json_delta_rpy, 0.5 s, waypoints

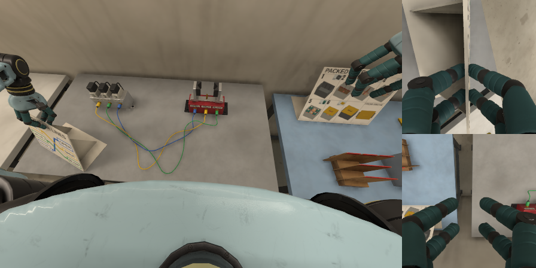R 380 -359 1269, 0 0 -100, 0 100 0, 24, tips 19 -20 131, 19 20 131, -19 20 131, -19 -20 131. L 338 666 1031, -45 19 -87, -80 34 48, 0, tips 19 4 130, 19 -8 131, -19 -8 131, -19 5 131. Base. Camera 114 6 1507, 43 3 -90, 7 -100 0

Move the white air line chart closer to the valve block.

{"right": {"position": {"x": 0.5, "y": -0.8, "z": -0.4}, "thumb": {"thumb_x": 0.0, "thumb_y": 0.7, "thumb_z": -0.5}, "index": {"index_x": 0.0, "index_y": 0.9, "index_z": -0.5}, "middle": {"middle_x": 0.0, "middle_y": 0.9, "middle_z": -0.5}, "ring": {"ring_x": 0.0, "ring_y": -0.8, "ring_z": -0.6}}, "left": {"position": {"x": 0.0, "y": 0.0, "z": 14.0}, "rotation": {"roll": -0.1, "pitch": 0.0, "yaw": 0.0}, "thumb": {"thumb_x": 0.0, "thumb_y": -24.7, "thumb_z": -17.8}, "index": {"index_x": 0.0, "index_y": 40.2, "index_z": -32.7}, "middle": {"middle_x": 0.0, "middle_y": 39.3, "middle_z": -32.5}, "ring": {"ring_x": 0.0, "ring_y": -39.7, "ring_z": -33.9}}, "base": {"forward": -0.1, "left": -0.2, "turn_left": 0.0}}
